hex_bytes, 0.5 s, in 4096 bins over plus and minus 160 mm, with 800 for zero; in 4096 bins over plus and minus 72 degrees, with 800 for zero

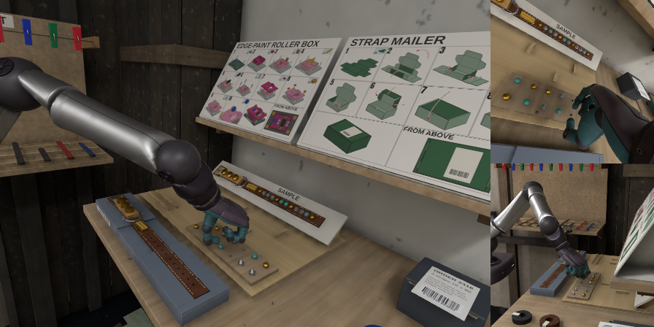R -18 358 541, -4 100 5, 90 2 44, 10, tips 17 29 107, 18 65 108, 7 43 74, -10 40 66, -21 39 60. Base. Camera 402, 2 30 95, 100 -8 0

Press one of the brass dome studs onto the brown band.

553AD184D7F27B788FE61800800800800800800800800800800800800800800800800800800
